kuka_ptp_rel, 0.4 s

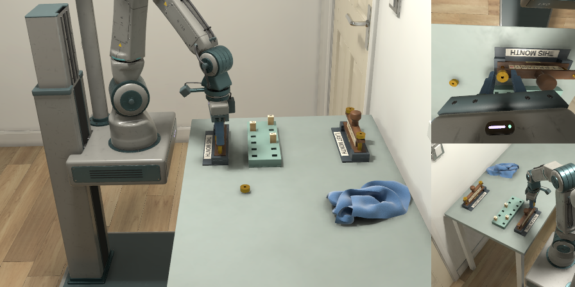R joints -16 4 -51 132 5 46 -45, 338 -181 857, 0 1 -100, -12 99 1, 34. Torso joints 370. Camera 405 -1619 1594, -5 88 -47, 100 3 -4

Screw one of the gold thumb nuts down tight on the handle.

PTP_REL {A1 4.75, A2 -0.38, A3 5.08, A4 0.07, A5 -0.74, A6 -0.17, A7 -50.60}
